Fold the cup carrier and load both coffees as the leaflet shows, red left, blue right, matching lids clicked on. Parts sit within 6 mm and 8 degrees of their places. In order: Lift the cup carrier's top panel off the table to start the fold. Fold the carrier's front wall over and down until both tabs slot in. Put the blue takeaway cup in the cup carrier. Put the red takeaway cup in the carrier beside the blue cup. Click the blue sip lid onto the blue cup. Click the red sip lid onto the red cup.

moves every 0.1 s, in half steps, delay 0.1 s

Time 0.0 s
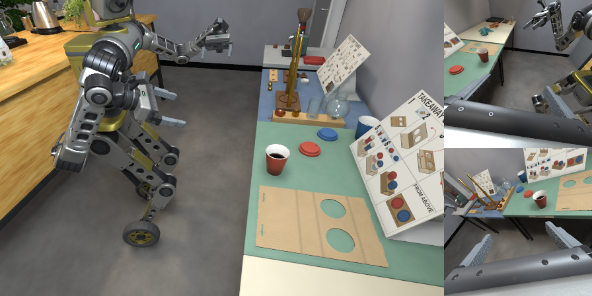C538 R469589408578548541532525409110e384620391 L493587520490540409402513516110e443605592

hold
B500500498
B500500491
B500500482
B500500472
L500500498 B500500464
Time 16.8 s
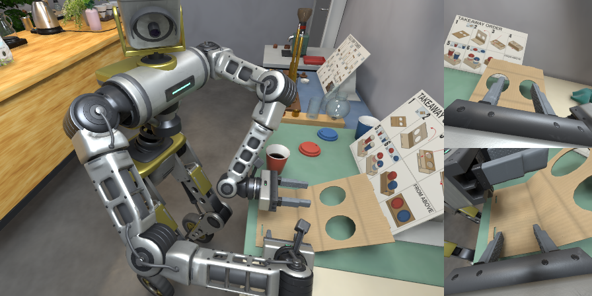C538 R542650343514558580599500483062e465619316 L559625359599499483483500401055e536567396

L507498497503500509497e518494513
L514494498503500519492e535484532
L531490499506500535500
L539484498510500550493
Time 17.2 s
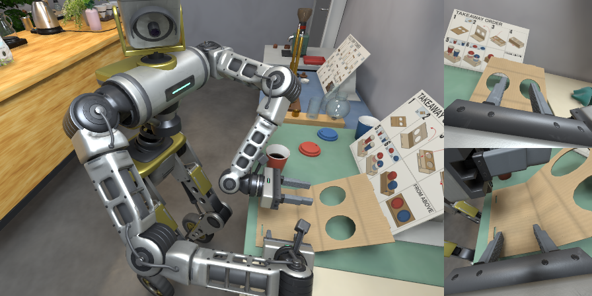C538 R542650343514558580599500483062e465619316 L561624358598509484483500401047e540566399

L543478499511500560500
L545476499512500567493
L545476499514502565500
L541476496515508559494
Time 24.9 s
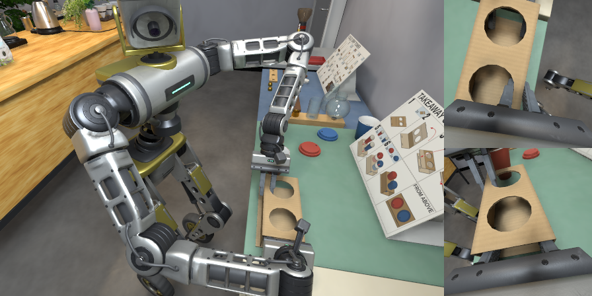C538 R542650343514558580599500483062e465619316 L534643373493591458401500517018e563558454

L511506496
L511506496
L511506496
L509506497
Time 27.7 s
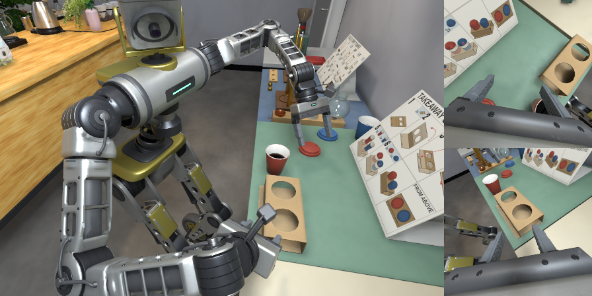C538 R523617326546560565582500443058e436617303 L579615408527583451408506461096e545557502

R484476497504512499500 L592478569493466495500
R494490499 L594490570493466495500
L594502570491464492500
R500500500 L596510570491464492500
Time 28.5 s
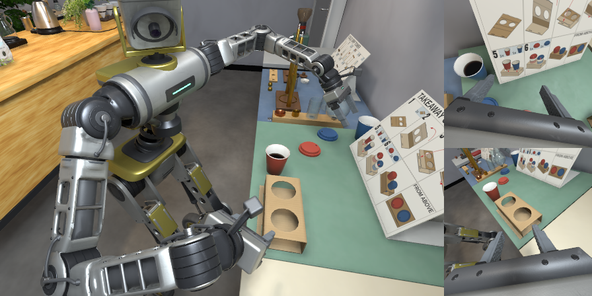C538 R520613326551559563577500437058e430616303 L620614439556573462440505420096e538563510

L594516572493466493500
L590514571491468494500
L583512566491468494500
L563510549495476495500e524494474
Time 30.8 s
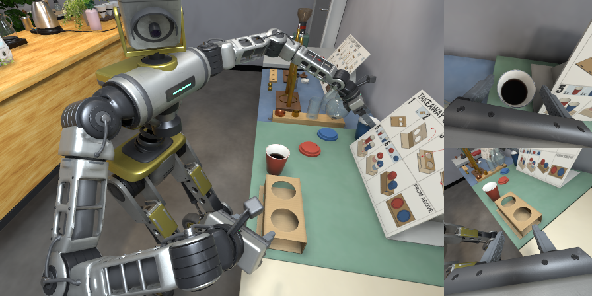C538 R520613326551559563577500437058e430616303 L652629459571567479472500404096e551565495

L504510499
hold
hold
L500500500500500500479
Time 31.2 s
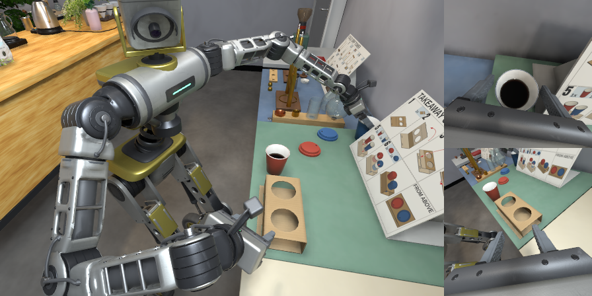C538 R520613326551559563577500437058e430616303 L653632458571567479472500404096e552566493

hold
hold
hold
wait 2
L498490500500502500500
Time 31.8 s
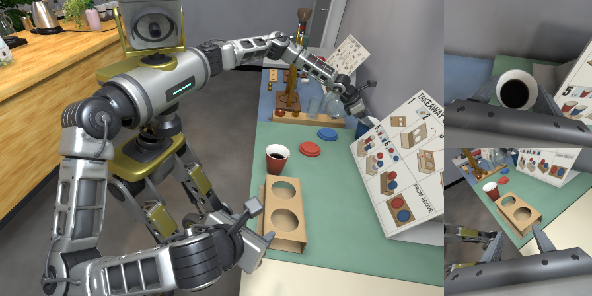C538 R520613326551559563577500437058e430616303 L653632458571567479472500404078e552566493

L496476497500504500500
L495450493500506500500
L492432489500508500500
L490418488500510500500
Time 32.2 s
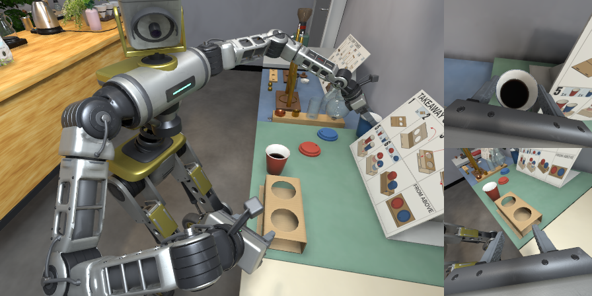C538 R520613326551559563577500437058e430617303 L652625457570567477469500405078e551565495

L488414486500512500500
L479422476500512500500
L469436467500512498500
L453456450498512498500
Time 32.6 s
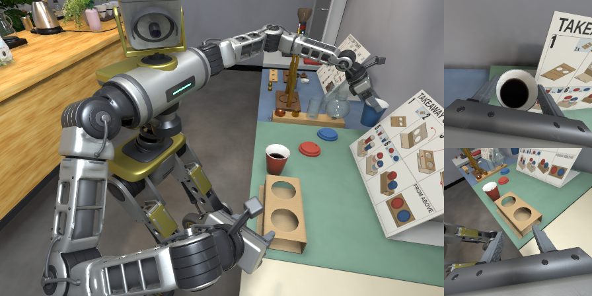C538 R520613326551559563577500437058e430616303 L649608453568567471461500408078e547561500

L439476436498512500500
L429490424500512500500
L424496419500512500500
L420500416500512500500
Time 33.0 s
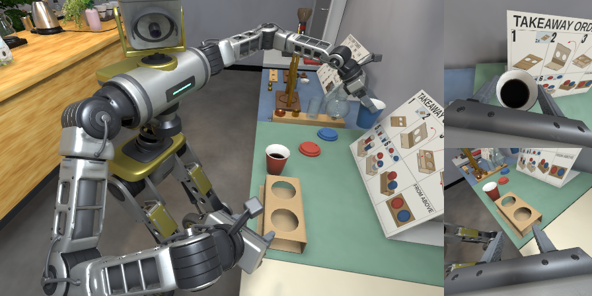C538 R520613326551559563577500437058e430616303 L635603439566567465453500412078e544561504

L420500416500512502500e500490498
L420500416500512502500
L420498416500512500500
L420502416500512500500
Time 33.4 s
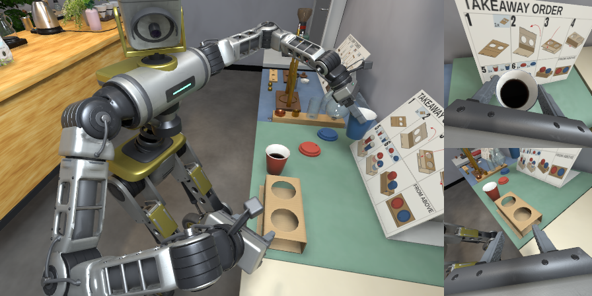C538 R520613326551559563577500437058e430617303 L618603421562567460445500416078e544560504

L420502416500512500500
L420502416500512500500e526486466
L420504418500512500500e529484458
L422506419498512500500e530484450
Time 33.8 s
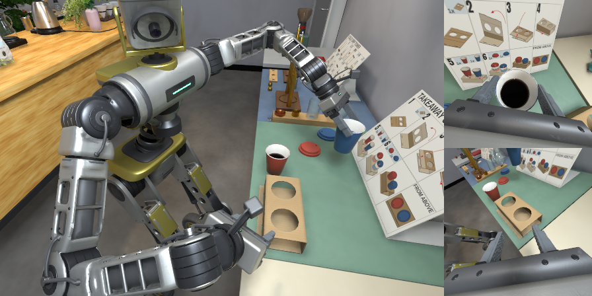C538 R520613326551559563577500437058e430616303 L600604403559567455438501421078e548558498

L420512418498512502500e532484442
L420514416500512502500
L420512418500512500500
L420512418500512500500
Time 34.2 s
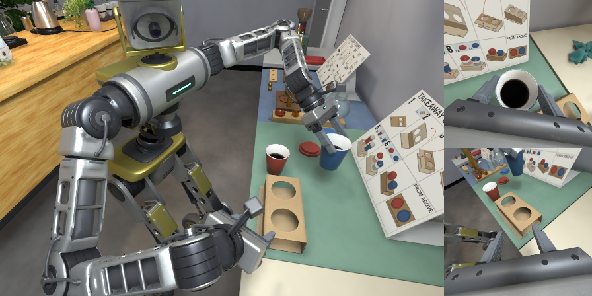C538 R520613326551559563577500437058e430616303 L583606385554567449432500427078e555554486

L422514419500512500500e528496411
L422514417500512500500e523494404
L420514418500512500500e516500397
L420514418500512500500e509502394
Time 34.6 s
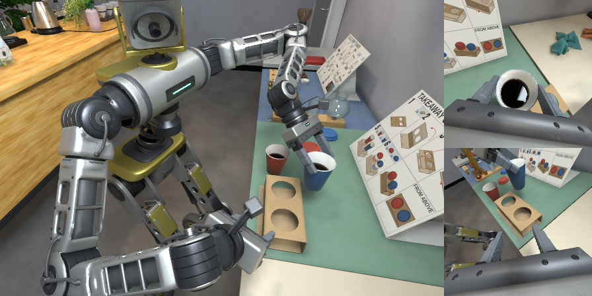C538 R520613326551559563577500437058e430616303 L566609367550567445426500433078e561554466

L422514421500512500500e502506397
L427512426500512500500e493508402
L434510433500510500500e490508413
L453508452500508500500e489504440
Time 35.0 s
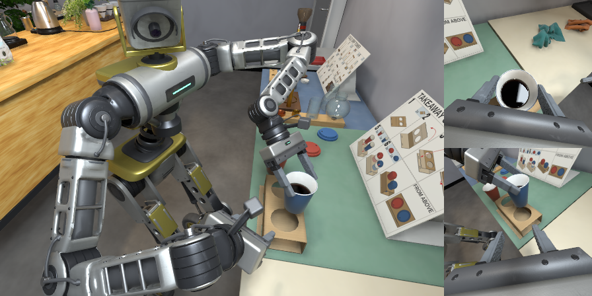C538 R520613326551559563577500437058e430616303 L549612351545567441420500440078e562555444

L470504471
L488500488
hold
hold
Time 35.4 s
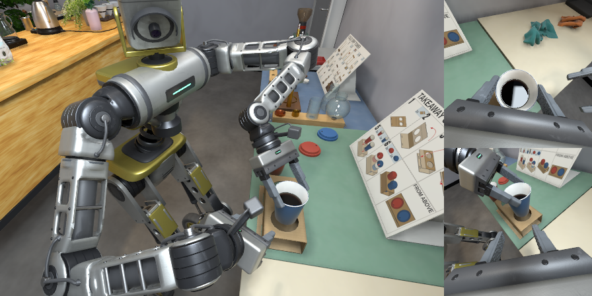C538 R520613326551559563577500437058e430617303 L544613345543567440419500442078e560556434

L500500500
hold
L502506498
L506516499
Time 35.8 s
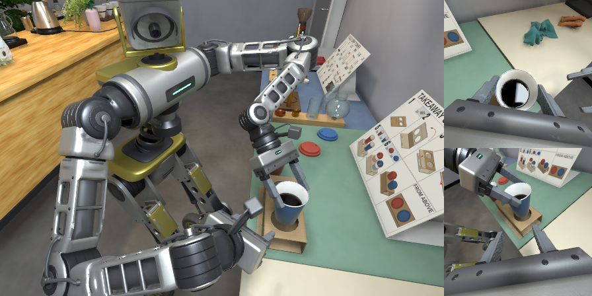C538 R520613326551559563577500437058e430617303 L544613345543567440419500442078e560556434

L506530501498502500500
L504544501
L502550500500500500500
L500550498e498530488
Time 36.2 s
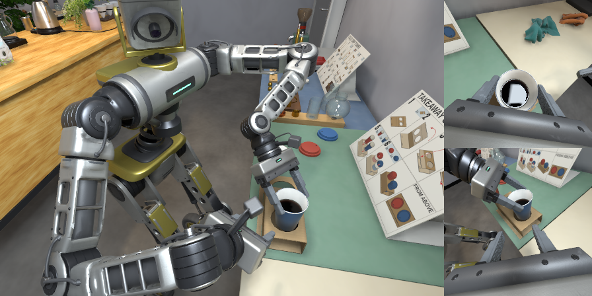C538 R520613326551559563577500437058e430617303 L545621345543567439418500442078e561561435

L500544500e498524489
L498536502e499520492
L500526502
L500518500500500500516
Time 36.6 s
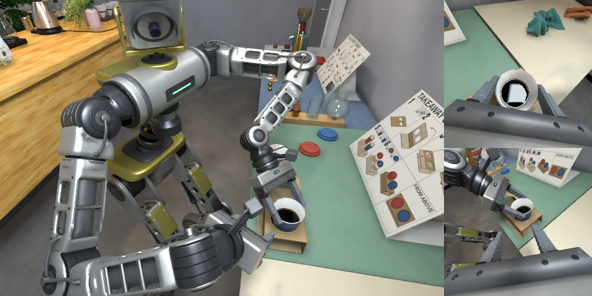C538 R520613326551559563577500437058e430616303 L545630345543567439418500442078e561566433

hold
L498504500
hold
hold
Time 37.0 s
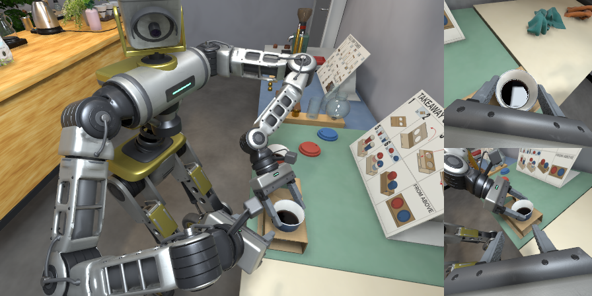C538 R520613326551559563577500437058e430616303 L545631345543566439419500442080e561568432

hold
hold
hold
hold
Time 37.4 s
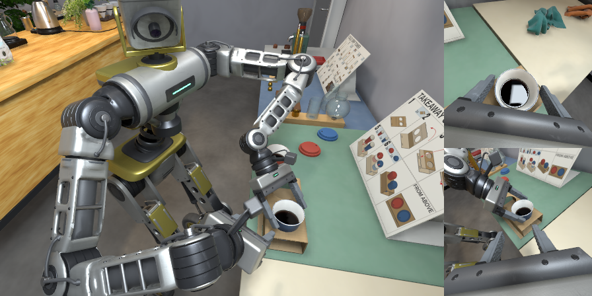C538 R520613326551559563577500437058e430616303 L545632345543567439418500442094e560568432

hold
L502498502
hold
hold
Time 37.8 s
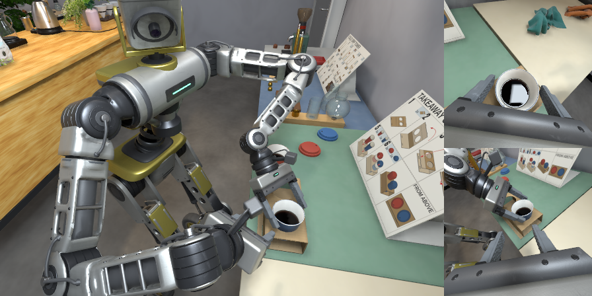C538 R520613326551559563577500437058e430616303 L545631345543567439419500442094e561568433

hold
L498492502
L497482504
L498466510500502500500
L499456520500504500500
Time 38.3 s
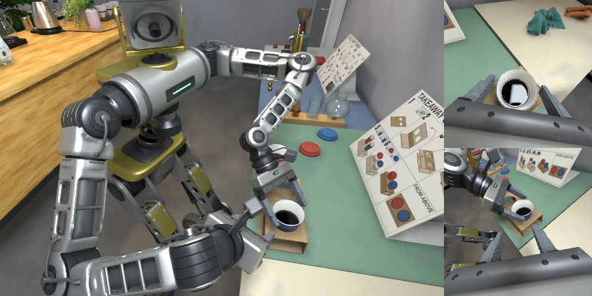C538 R520613326551559563577500437058e430616303 L545630345543567439418500442094e561567433

L505460543500510500500e513464561
L514470565500518500506e512464591
L521482584502524500500e508474625
L523492595502528500500e496480641
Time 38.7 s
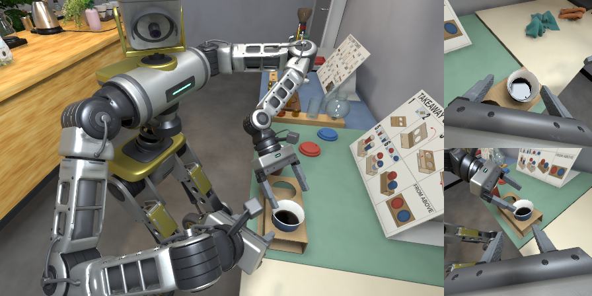C538 R520613326551559563577500437058e430617303 L546621354538567436414500449100e563560446

L518496600502530500500e481496657
L512496601502530502500e462514660
L508498603502528502500e445518655
L502498600500528500500e429516639
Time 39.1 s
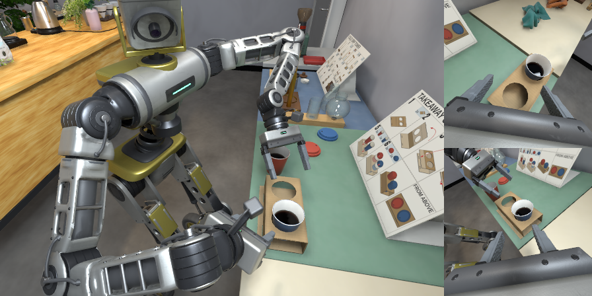C538 R520613326551559563577500437058e430616303 L550620375523568430405500468100e559559478

L498498591500526498500
L495498580500522498500
L496496576502520500500
L496498576502522500500
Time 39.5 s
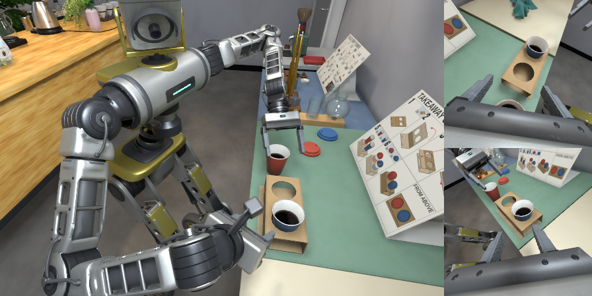C538 R520613326551559563577500437058e431617303 L550619395510567427401500486100e543562505

L494500576502524500500e417542564
L494500566500520500500e430530547
L494498548500514500500e451514527
L498500526502508500500
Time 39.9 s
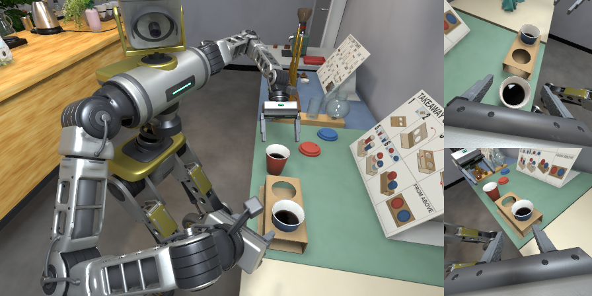C538 R520613326551559563577500437058e430616303 L549618411499567426400500501100e526570518

L499500508
hold
hold
L501508496
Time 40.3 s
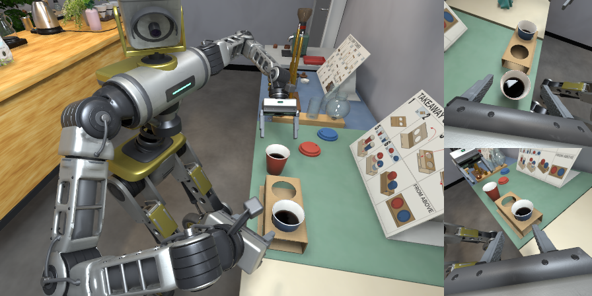C538 R520613326551559563577500437058e430616303 L548618414496568427400500505100e522571520

L501518492
L500530486
L499540480
L500544478
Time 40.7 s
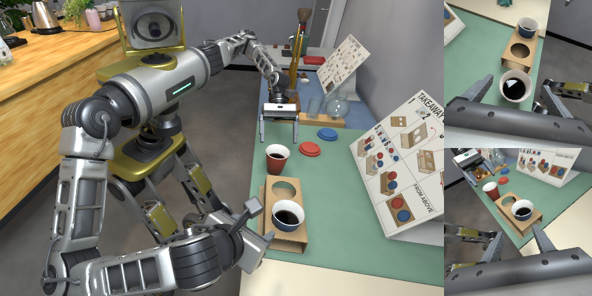C538 R520613326551559563577500437058e430616303 L548623412496568427400500505100e525570519

L499544480502500500500
L501534484
L500522490
L499510496
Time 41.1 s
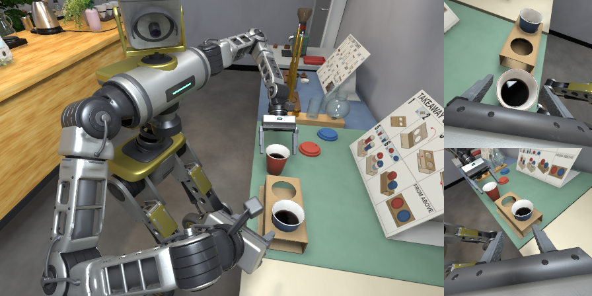C538 R520613326551559563577500437058e430616303 L548631407496568427400499505100e534568513

L500502498
hold
L500500500500500500476
hold
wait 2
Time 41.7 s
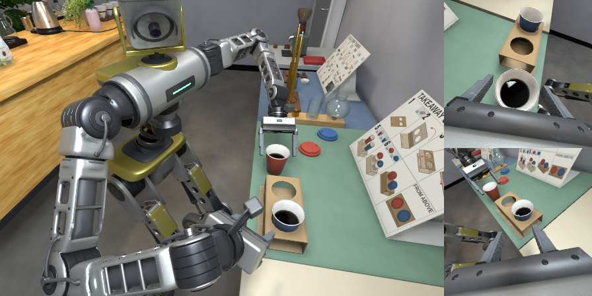C538 R520613326551559563577500437058e430616303 L548632407496568427400500505100e535568512

hold
hold
hold
hold
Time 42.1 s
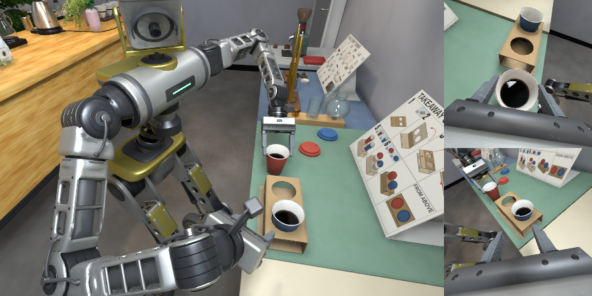C538 R520613326551559563577500437058e430616303 L548632407496568427400500505079e535568512

L501490496500498500500
L501476492500496498500
L503454480500492498500
L501436466498488500500
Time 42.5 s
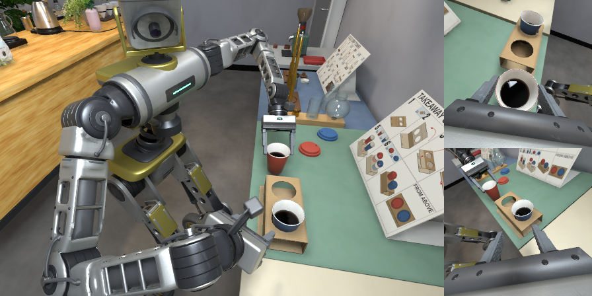C538 R520613326551559563577500437058e430616303 L548629406498569427400500502079e535568513

L500428449498486500500
L503430434500484500500
L503444417500482500500
L501464407500482500500
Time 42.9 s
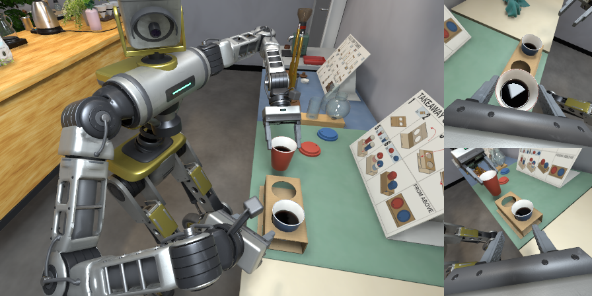C538 R520613326551559563577500437058e430616303 L549614394506569428400501492079e542564507

L499488405498484502500
L500504411498486502500
L500510435500490502500
L500510462500492500500
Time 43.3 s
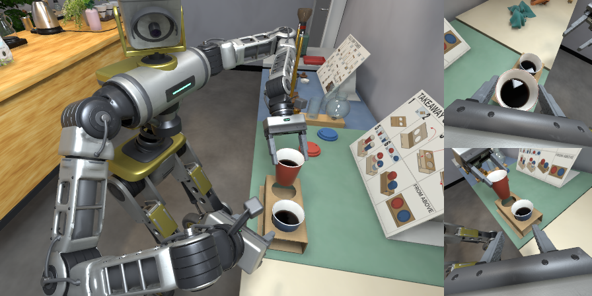C538 R520613326551559563577500437058e430616303 L548612374514568428402500481079e557560485

L501506484
hold
hold
hold
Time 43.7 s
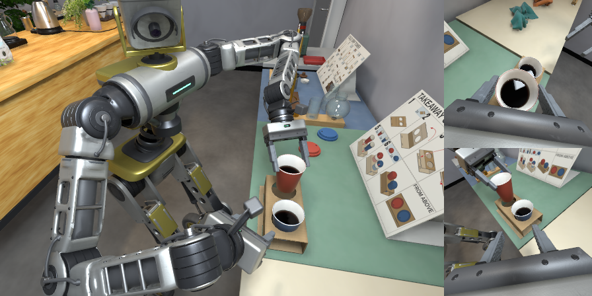C538 R520613326551559563577500437058e430616303 L548613371516568429402500479079e559561478

L500500500
hold
L500508500
L500518502
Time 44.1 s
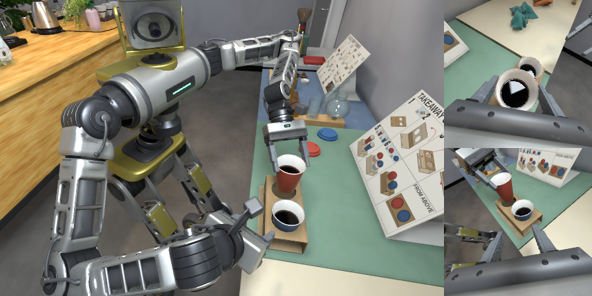C538 R520613326551559563577500437058e430616303 L549614371516568429402500479079e559561478

L500532502
L500544500
L500550500500500502500
L500550502
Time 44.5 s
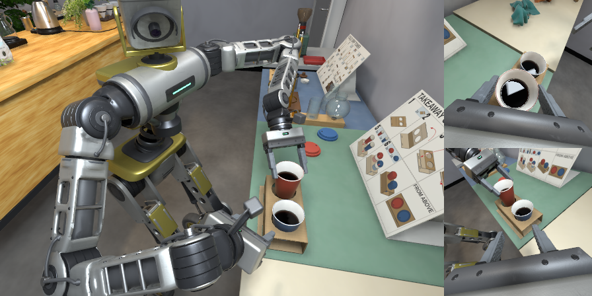C538 R520613326551559563577500437058e430616303 L549622371516568429402500479079e560566477

L500542502
L500534500e501516494
L500522500
L500514500500500500515
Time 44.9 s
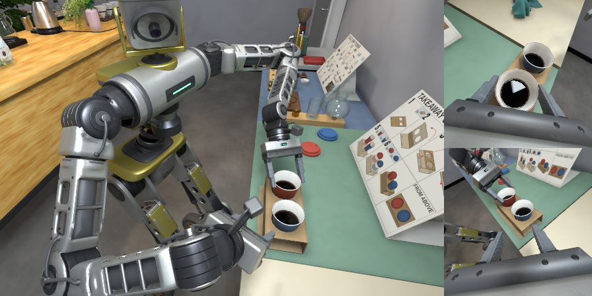C538 R520613326551559563577500437058e430616303 L549630371515568429402500479079e560571477

L500508500
hold
hold
hold
